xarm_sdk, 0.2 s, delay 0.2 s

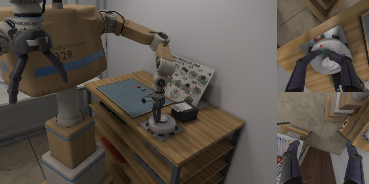R 291 -289 464, 0 0 -100, 0 100 0, 126, tips 0 -74 146, 0 74 147. L 352 281 73, -1 1 -100, -71 71 1, 7, tips 0 13 145, 0 -11 146. Base. Camera 761 -565 707, -47 76 -45, 83 55 5
right.set_servo_cartesian([290.9, -289.3, 463.5, 179.9, -0.1, 179.9])
right.set_gripper_position(850)
right.move_thumb(0.0, -74.4, 146.1)
right.move_index(0.0, 73.7, 146.7)
left.set_servo_cartesian([351.9, 281.1, 72.7, 179.3, -0.2, -135.1])
left.set_gripper_position(47)
left.move_thumb(0.0, 12.8, 145.2)
left.move_index(0.0, -10.7, 146.1)
base.move(0.0, 0.0, 0.0)

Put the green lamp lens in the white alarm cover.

right.set_servo_cartesian([290.8, -288.8, 463.7, 179.9, -0.1, 179.9])
right.move_index(0.0, 73.6, 146.8)
left.set_servo_cartesian([352.5, 282.4, 70.1, 179.7, -0.1, -135.2])
left.set_gripper_position(0)
left.move_thumb(0.0, 6.1, 142.7)
left.move_index(0.0, 0.9, 141.4)
